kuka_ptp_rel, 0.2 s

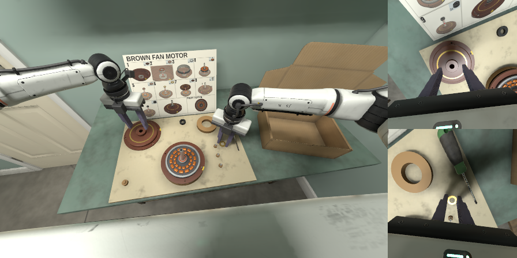R joints 77 41 -95 106 -103 80 -79, 425 -166 24, 0 0 -100, -57 -82 0, 27. L joints 89 39 -99 89 90 -81 40, 508 205 84, 0 0 -100, -17 -98 0, 60. Torso joints 392. Base. Camera 142 -7 531, 59 -5 -81, -9 -100 0

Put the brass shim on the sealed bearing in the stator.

R: PTP_REL {A1 0.66, A2 0.05, A3 0.40, A4 0.68, A5 0.61, A6 0.78, A7 0.43}
R: GRIP(0.3)
L: PTP_REL {A1 0.02, A2 0.07, A3 0.00, A4 0.12, A5 -0.02, A6 0.01, A7 0.05}
